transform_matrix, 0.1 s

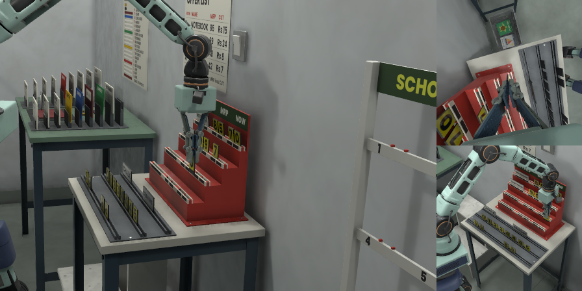R 591 -20 174, 0 -1 -100, -96 -29 1, 3. Base. Camera 509 -1495 572, 10 97 -24, 99 -9 5
matrix: 0.290 -0.957 -0.004 0.591 -0.957 -0.290 -0.009 -0.020 0.008 0.006 -1.000 0.174; gripper: 0.003
base: 0.000 0.000 0.000

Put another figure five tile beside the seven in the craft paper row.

matrix: 0.290 -0.957 0.002 0.630 -0.957 -0.290 -0.006 0.004 0.006 0.000 -1.000 0.195; gripper: 0.000
